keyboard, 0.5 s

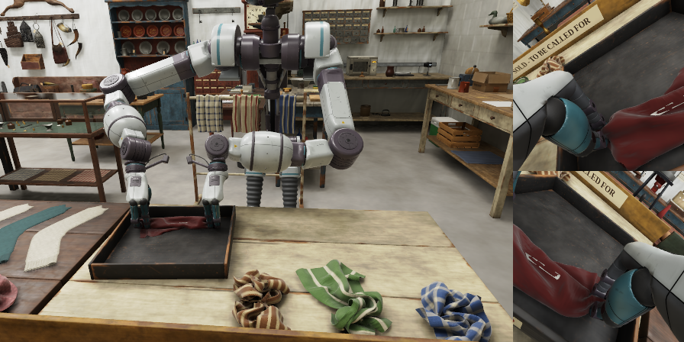R -387 573 1012, 0 100 -2, 12 -2 -99, 0, tips 21 46 154, 31 64 155, 6 62 154. L -153 571 1005, 0 100 -1, -6 1 100, 0, tips 21 -44 154, 31 -63 155, 6 -62 154. Base. Camera 1402, -1 36 93, 100 2 0

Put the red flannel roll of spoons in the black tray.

R> a1 r4 s2 L> r4 s3
